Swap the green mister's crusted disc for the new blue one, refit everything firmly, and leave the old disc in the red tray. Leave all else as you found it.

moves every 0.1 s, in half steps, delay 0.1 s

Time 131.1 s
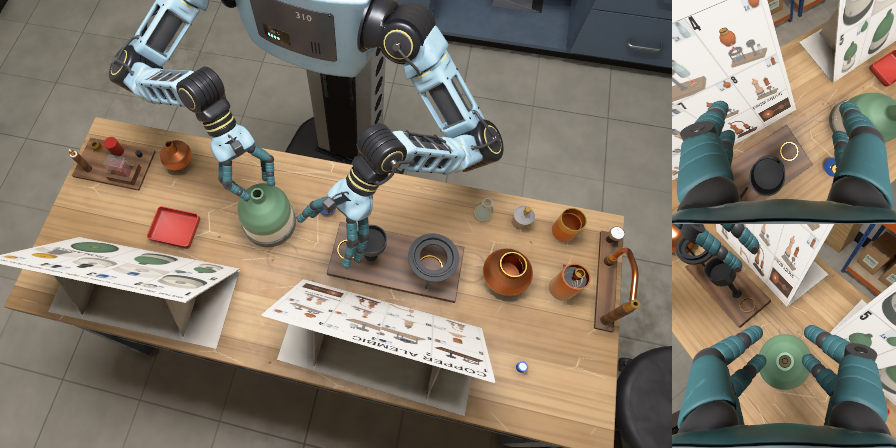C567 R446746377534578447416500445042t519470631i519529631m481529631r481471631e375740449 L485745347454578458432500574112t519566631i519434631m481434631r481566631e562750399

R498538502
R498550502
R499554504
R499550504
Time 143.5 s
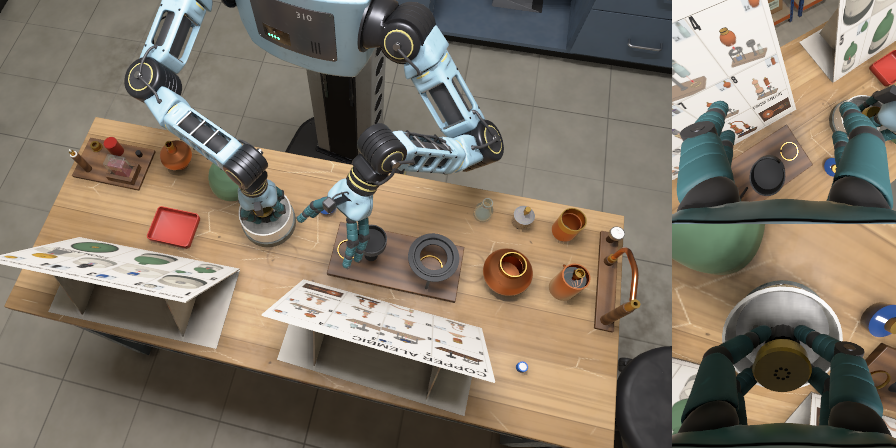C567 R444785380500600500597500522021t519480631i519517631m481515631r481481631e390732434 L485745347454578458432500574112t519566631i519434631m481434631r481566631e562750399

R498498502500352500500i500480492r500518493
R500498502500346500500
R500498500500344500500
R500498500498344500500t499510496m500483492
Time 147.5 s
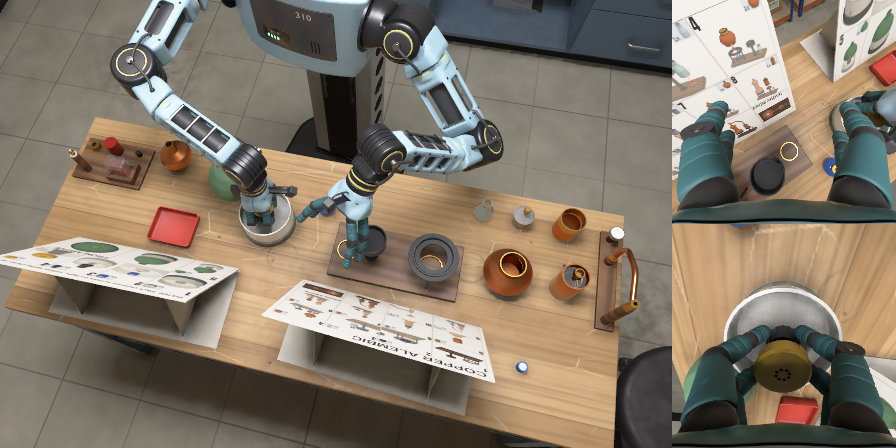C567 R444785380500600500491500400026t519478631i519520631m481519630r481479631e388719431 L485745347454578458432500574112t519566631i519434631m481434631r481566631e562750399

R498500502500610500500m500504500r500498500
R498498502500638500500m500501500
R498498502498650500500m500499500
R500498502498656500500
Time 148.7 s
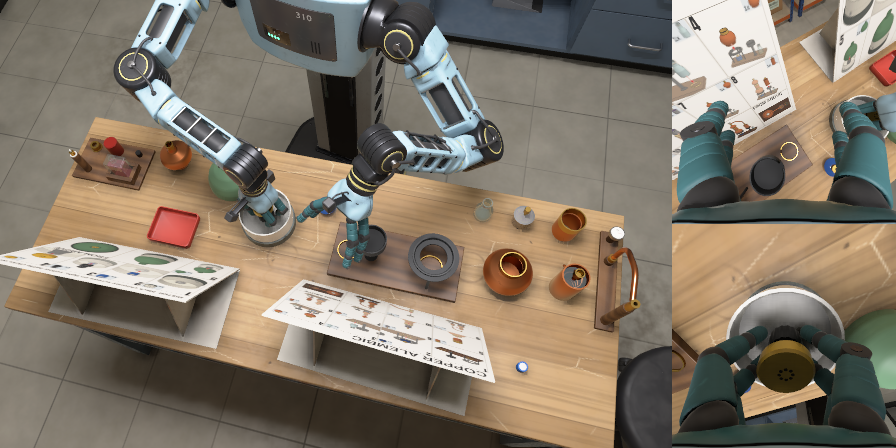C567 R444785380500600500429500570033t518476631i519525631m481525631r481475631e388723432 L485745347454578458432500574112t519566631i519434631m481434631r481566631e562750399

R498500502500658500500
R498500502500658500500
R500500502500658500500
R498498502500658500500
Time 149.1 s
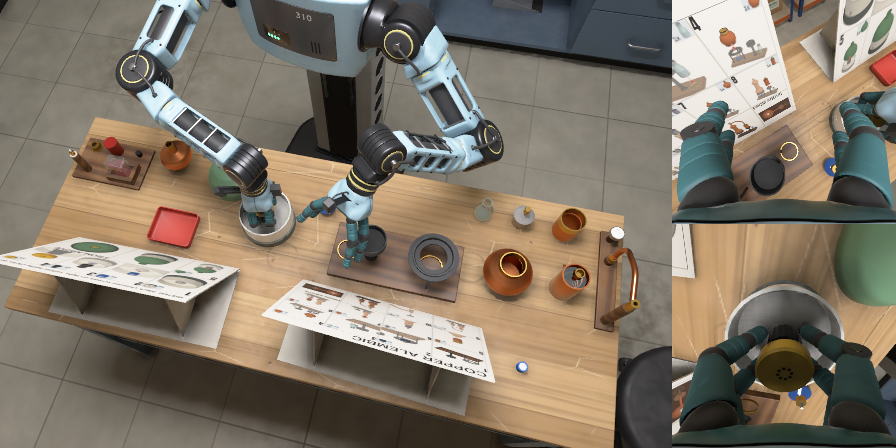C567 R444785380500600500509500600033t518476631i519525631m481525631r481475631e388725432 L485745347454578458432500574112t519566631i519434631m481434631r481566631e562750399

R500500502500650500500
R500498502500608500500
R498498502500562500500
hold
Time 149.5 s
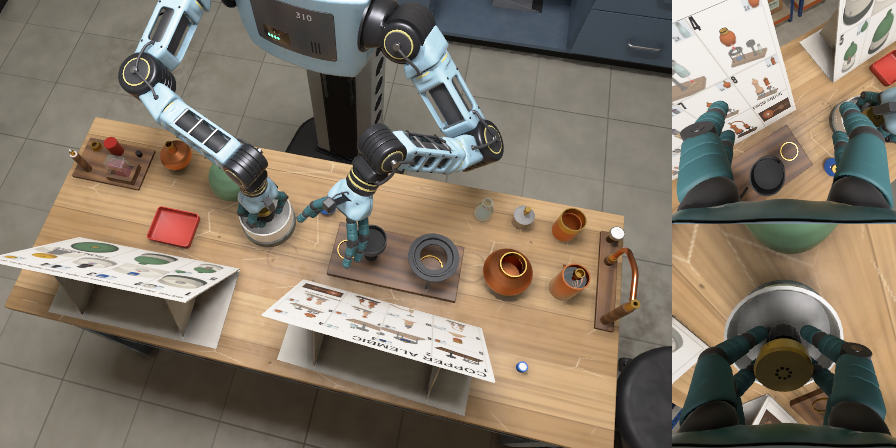C567 R444785380500600500578500562033t518476631i519525631m481525631r481475631e389727433 L485745347454578458432500574112t519566631i519434631m481434631r481566631e562750399

hold
hold
hold
R500500502498498500500t500504500i500495500m500496500r500504500
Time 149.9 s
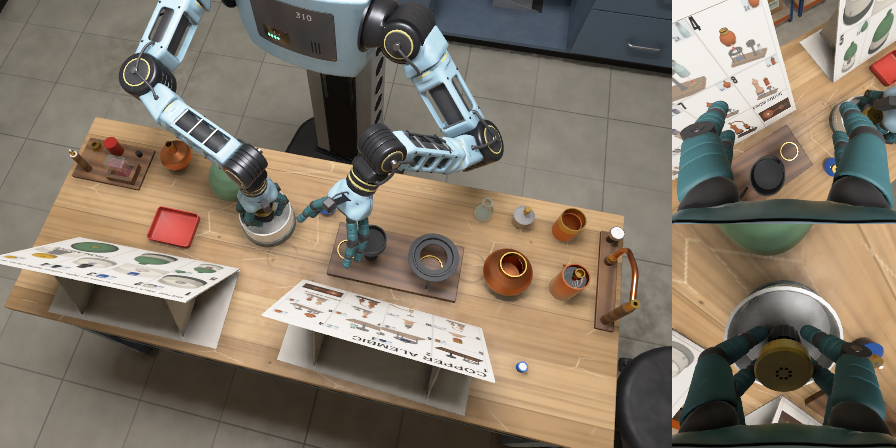C567 R444785380500600500585500553033t518476631i519525631m481525631r481475631e389728433 L485745347454578458432500574112t519566631i519434631m481434631r481566631e562750399

R500500502498496500500
R500500502500492500500t500504500i500495500r500504500
R498498502500484500500t500499500i500495500m500496500r500504500
R499498504500452500500t500499500i500495500r500504500
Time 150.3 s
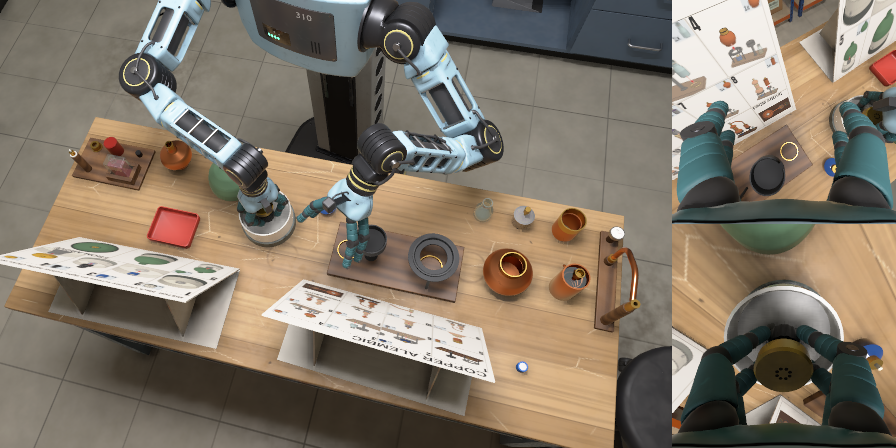C567 R444785380500600500583500557025t518479631i519520631m481521631r481479631e389728433 L485745347454578458432500574112t519566631i519434631m481434631r481566631e562750399

R501498504500416500500i500500499m500496500r500504500
R498498502500384500500i500500499m500496500r500504500
R498498502500366500500r500499500
R498498502500358500500m500496501
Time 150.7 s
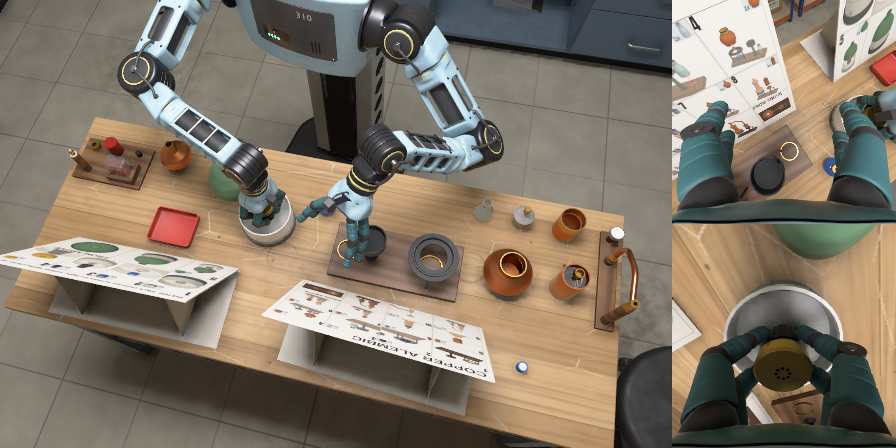C567 R444785380500600500550500587027t518478631i519520631m481517631r481482631e389726433 L485745347454578458432500574112t519566631i519434631m481434631r481566631e562750399

R498500502500354500500t500502499i500496499m500498499r500504499
R498498502500354500500t500507498i500488497m500491497r500512496
R498498500500352500500t500512496i500481493m500485493r500519493
R498498500500352500500t500512496i500480492m500483492r500519492
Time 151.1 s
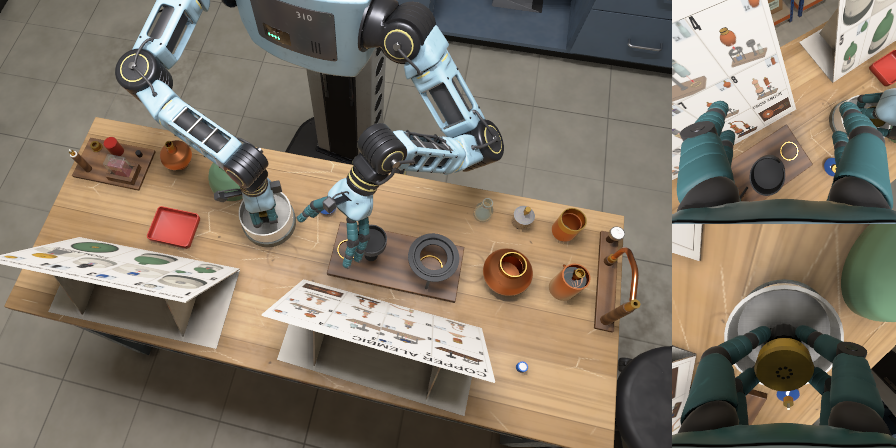C567 R444785380500600500472500596023t518480630i519519631m481515630r481484630e388724432 L485745347454578458432500574112t519566631i519434631m481434631r481566631e562750399

R498498500498352500500r500516493
R498498500498352498500r500515494
R498498500500352498500i500480492
R498498498500352500500
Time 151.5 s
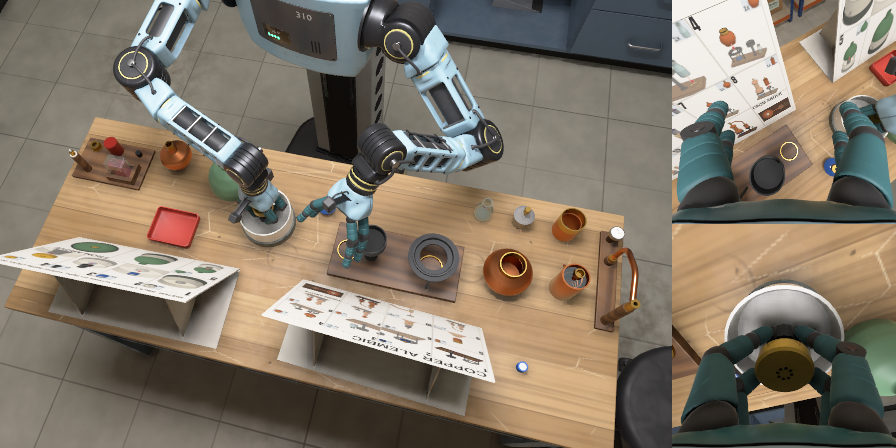C567 R444785380500600500406500535021t519481630i519519631m481514630r481486630e388721432 L485745347454578458432500574112t519566631i519434631m481434631r481566631e562750399

R500498498500352500500
R500498498500352500500
R502498498500352498500
R502498498500352498500
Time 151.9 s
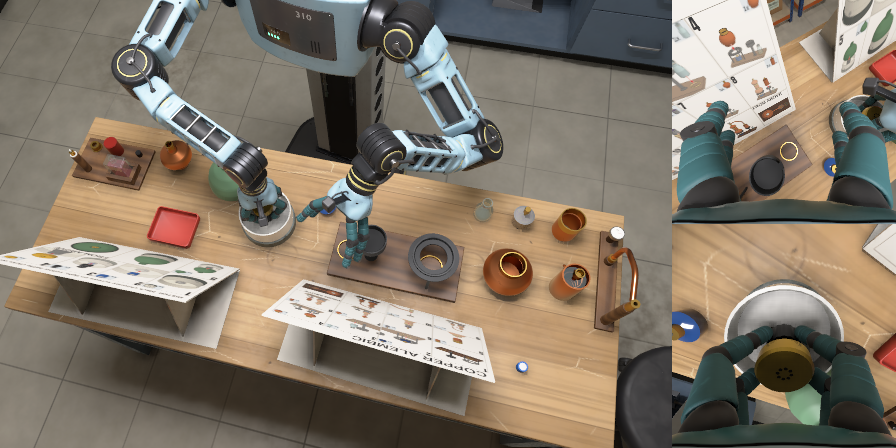C567 R444785380499600500407500464021t519481630i519519630m481514630r481486630e388720431 L485745347454578458432500574112t519566631i519434631m481434631r481566631e562750399

R502498498500352498500
R504498499500352500500
R504498499500352500500
R504498499500352500500
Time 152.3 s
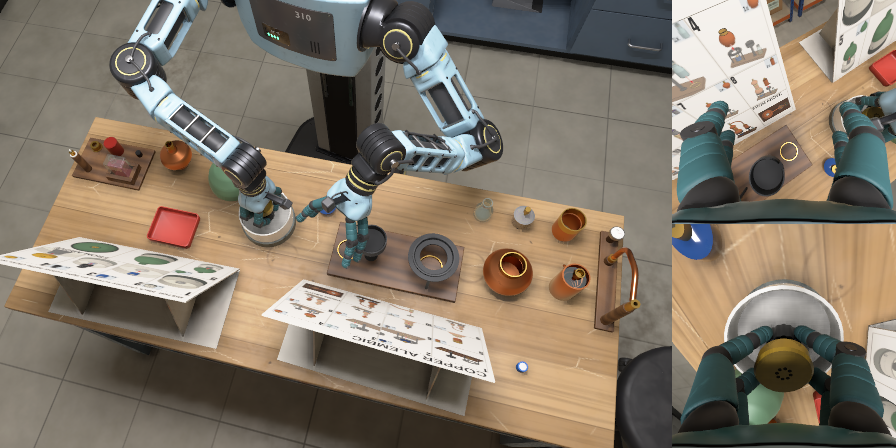C567 R443785380500600500463500407021t519481630i519518630m481514630r481486630e388719431 L485745347454578458432500574112t519566631i519434631m481434631r481566631e562750399

R504498501500360500500
R504498501500398500500
R504498501500442500500
hold
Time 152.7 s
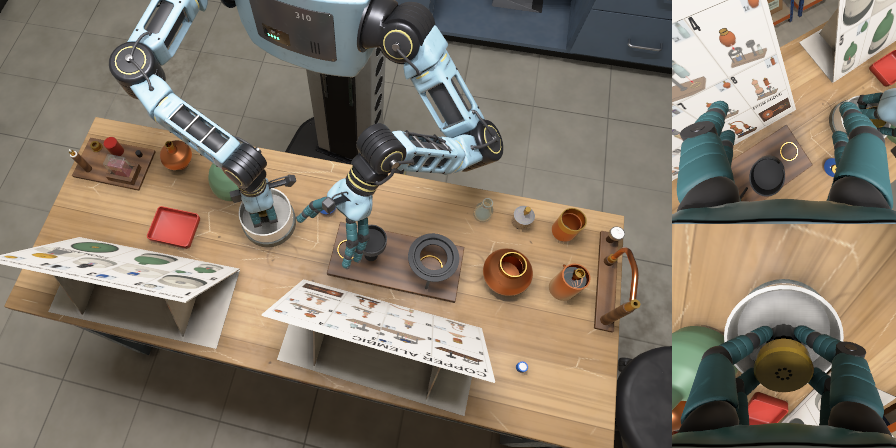C567 R443785380499600500531500405021t519481630i519518630m481514629r481486630e388717431 L485745347454578458432500574112t519566631i519434631m481434631r481566631e562750399

hold
R505498503m500486494
hold
R500498502
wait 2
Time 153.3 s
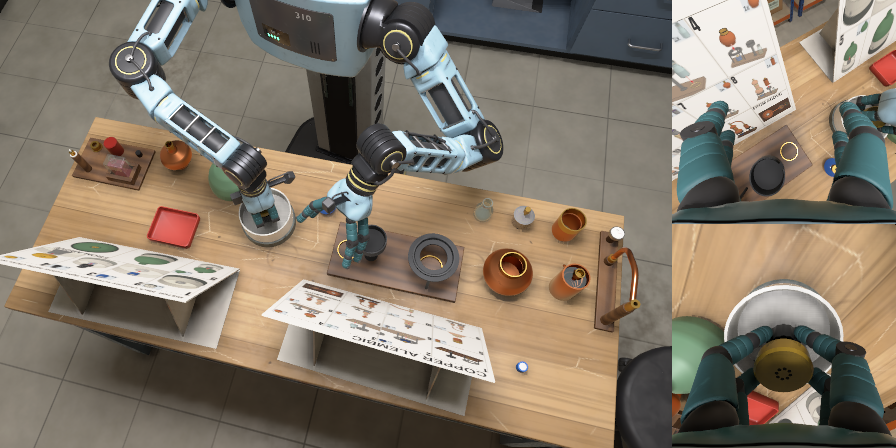C567 R443784380499600500537500407021t519481630i519518630m481514629r481486630e388717431 L485745347454578458432500574112t519566631i519434631m481434631r481566631e562750399

hold
R498498502500500500500
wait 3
R500498502t500509497i500482493m500487495
R503498504t500505499i500491497m500494498r500507497
R505498503498502498500t500499500i500501500m500501500r500499500
R505498503498506498500t500498500i500502500m500502500r500498500
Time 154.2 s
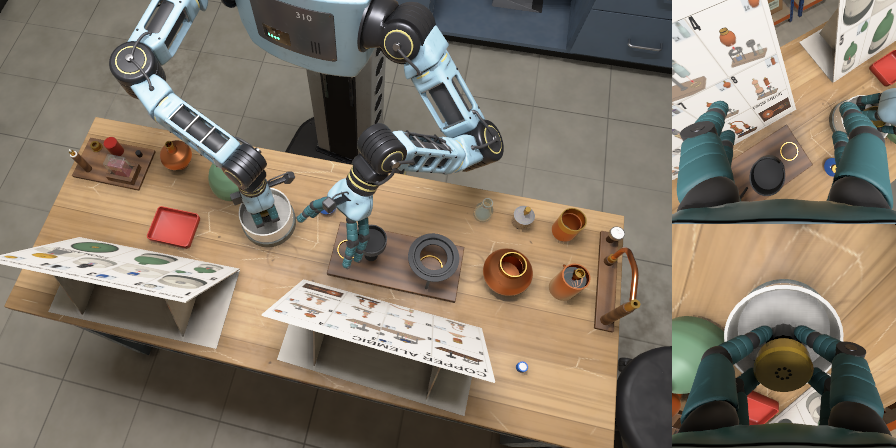C567 R443784380500600500537500407023t519480630i519519631m481514630r481485630e388717431 L485745347454578458432500574112t519566631i519434631m481434631r481566631e562750399

R505498503500510498500t500496500i500504500m500504500r500497500
R505498503500520500500
R505498503500536500500r500498500
R505500503500574500500t500502500
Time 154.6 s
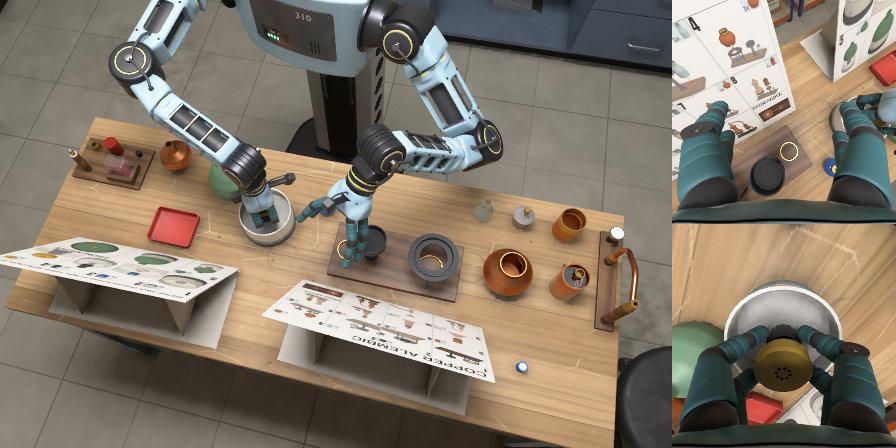C567 R443784380500600500531500405029t519476630i519522631m481518630r481482630e388717431 L485745347454578458432500574112t519566631i519434631m481434631r481566631e562750399

R505500505500610500500
R503500506500638500500
R503498504500650500500
R503498504500656498500m500499499
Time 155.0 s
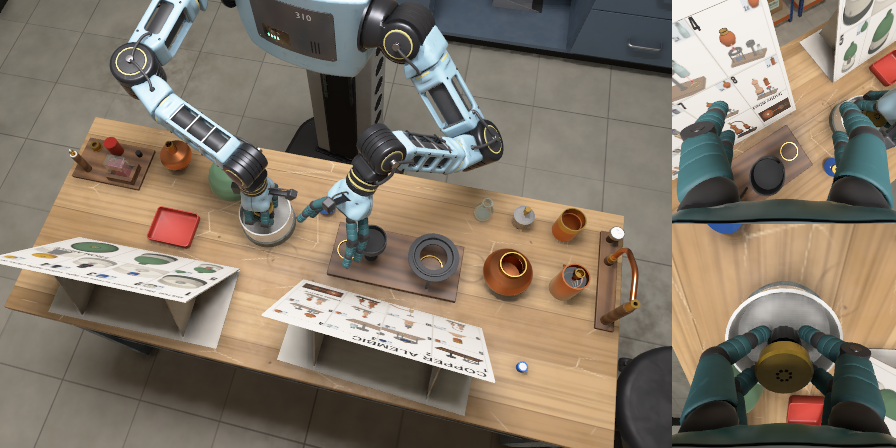C567 R444784380500600500462500407028t519479630i519523631m481520630r481481630e388718431 L485745347454578458432500574112t519566631i519434631m481434631r481566631e562750399

R502498502500658498500m500498499
R501500504500658500500m500496499
R501500504500658500500
R501498504500656500500m500494499
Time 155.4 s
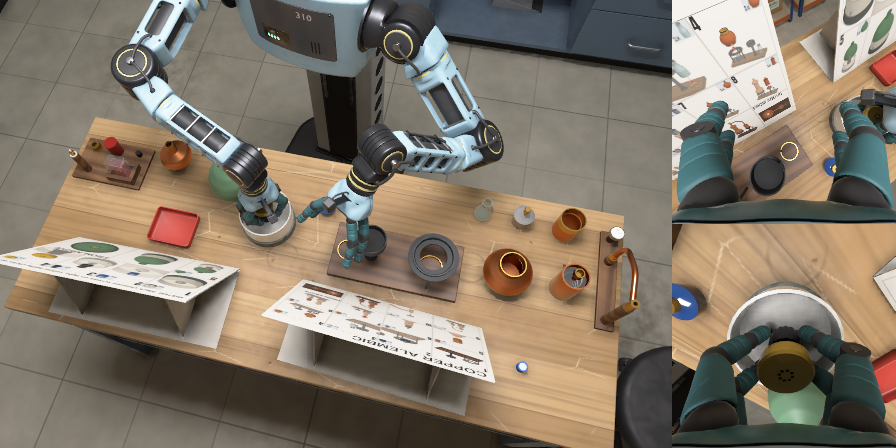C567 R444784380500600500405500470028t519479630i519523631m481521630r481481630e388720431 L485745347454578458432500574112t519566631i519434631m481434631r481566631e562750399

R500498502498656500500m500494498
R500498502500656500500m500494498
R500500502500658500500m500494498
R500500502500658500500m500494498
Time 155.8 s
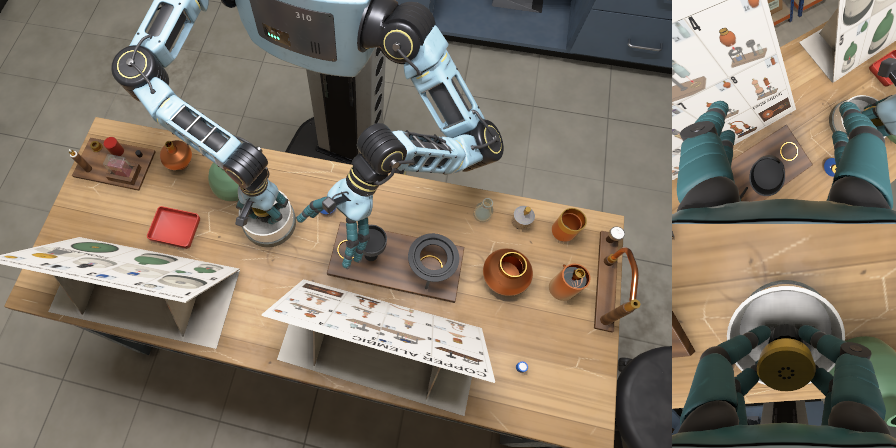C567 R444784380500600500416500554028t519479630i519523631m481518629r481481630e388721432 L485745347454578458432500574112t519566631i519434631m481434631r481566631e562750399

R498498502500658500500
R498498502500656500500m500496499
R498500502500656500500
R498500502500656500500
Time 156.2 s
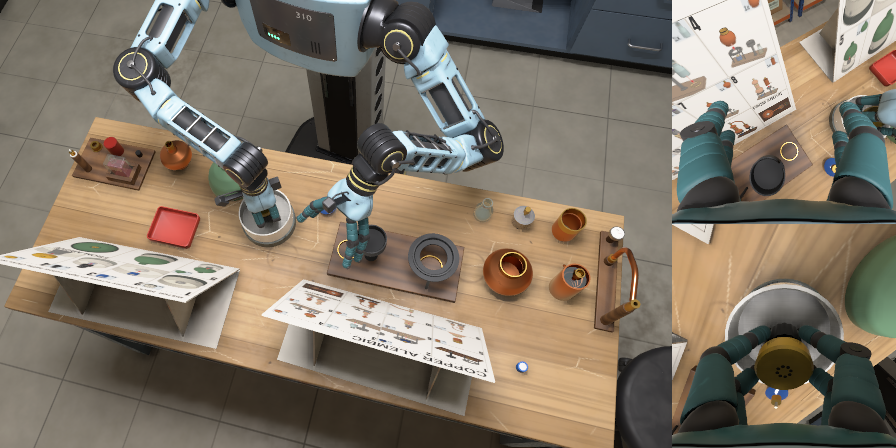C567 R444784380500600500476500597028t519479630i519523631m481516629r481481630e388723432 L485745347454578458432500574112t519566631i519434631m481434631r481566631e562750399

R498500502500658500500m500498500
R498498502500658500500m500499500
R500500502500650500500m500499500
R498498502500608500500
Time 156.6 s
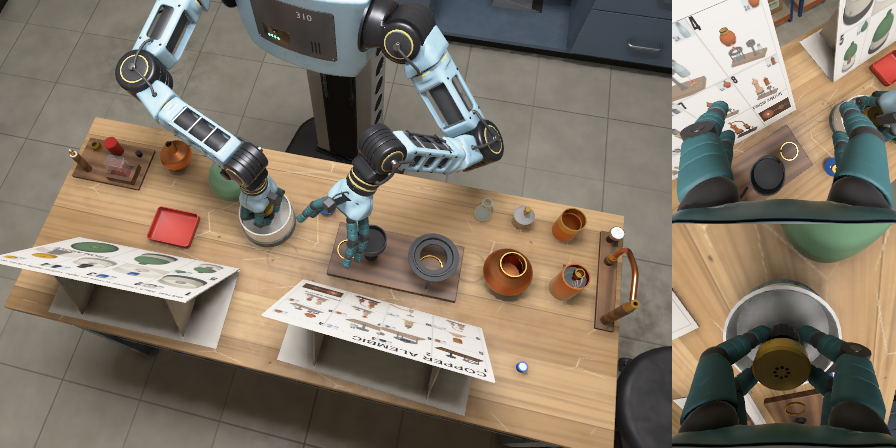C567 R444784380500600500559500581029t519478630i519523631m481516629r481481630e388725432 L485745347454578458432500574112t519566631i519434631m481434631r481566631e562750399

R498500502t500501499m500499500
R498500502500526500500m500500499r500501500
Rt499501499m500501500
hold
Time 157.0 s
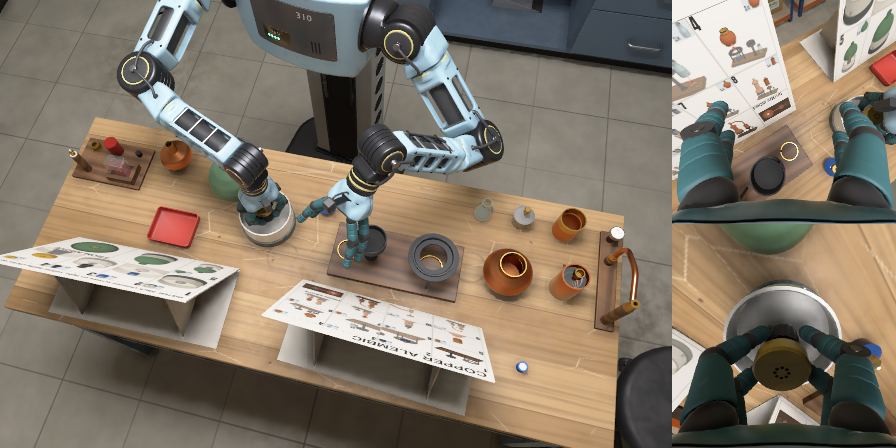C567 R444784380500600500584500554029t519478630i519523631m481517629r481481630e388726432 L485745347454578458432500574112t519566631i519434631m481434631r481566631e562750399

R501498504
hold
Rr500500499
Rt500497502i500496501m500504502r500499501
R499498504500498500500
R498498502500496500500r500498500
R498500502500492500500i500495500r500499500
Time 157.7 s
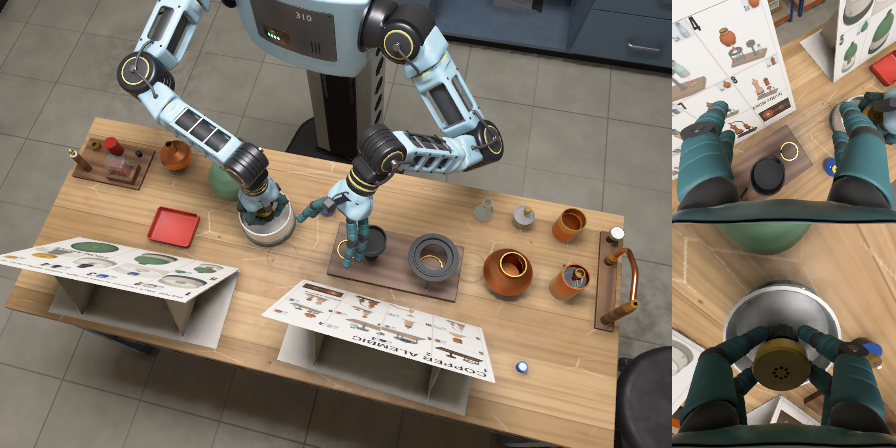C567 R444784380500600500584500554029t518476631i519521631m481520630r481480631e389726432 L485745347454578458432500574112t519566631i519434631m481434631r481566631e562750399

R498500502500484500500i500494500
R498500502500452500500i500494500
R498498502500416500500t501505498i500493497m500493498r500506498
R498498502500384500500t501510497i500486494m500485495r500514496
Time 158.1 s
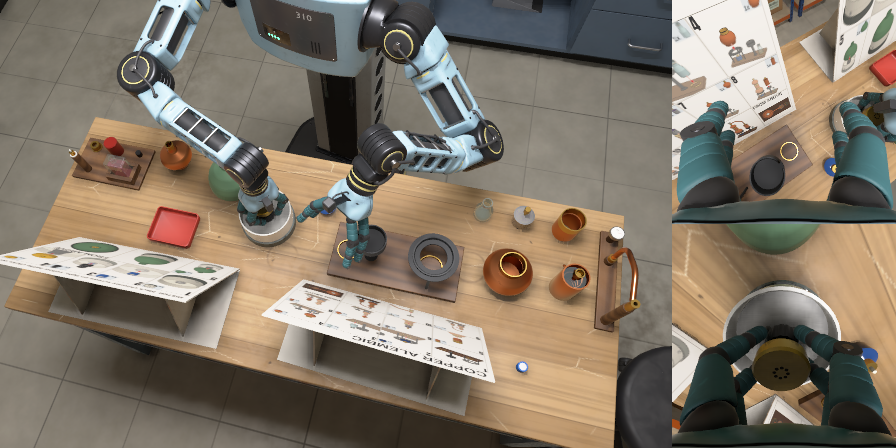C567 R444784380500600500579500562026t518475631i519518632m481521631r481479631e389726432 L485745347454578458432500574112t519566631i519434631m481434631r481566631e562750399

R498498502500366500500t500514495i500480490m500480492r500520492
R500498502500358500500t500511497i500481491m500485494r500518493
R500496500500354500500i500481491
R500496500500352500500t500508498i500482492r500516494
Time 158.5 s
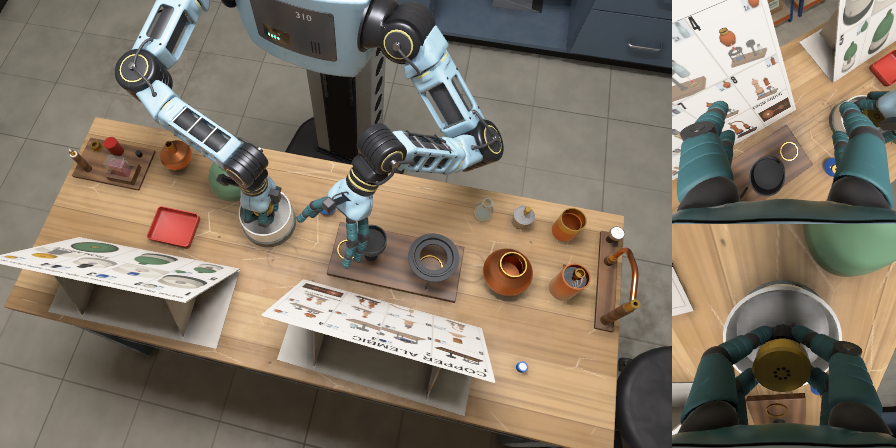C567 R444785380500600500522500598019t519481629i519516631m481514629r481483630e388724432 L485745347454578458432500574112t519566631i519434631m481434631r481566631e562750399

R500496500500352500500
R502496500498352498500
R502496500500352498500
R502496500500352498500
